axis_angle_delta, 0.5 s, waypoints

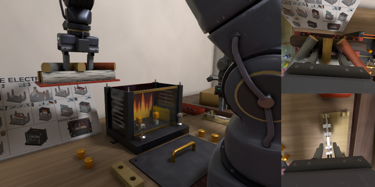R 377 -363 82, 0 -1 -100, 0 -100 1, 32. L 544 311 279, 20 0 -98, -1 -100 0, 59. Base. Camera -1 492 311, 77 -62 -18, -63 -78 -1

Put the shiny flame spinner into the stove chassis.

right position: -0.3 -0.1 -4.9; rotation: 0.69 0.43 -0.58 0.4
left position: 0.0 0.0 0.2; rotation: -0.55 -0.83 0.01 0.1; gripper: 4.9
base: 0.0 0.0 0.0
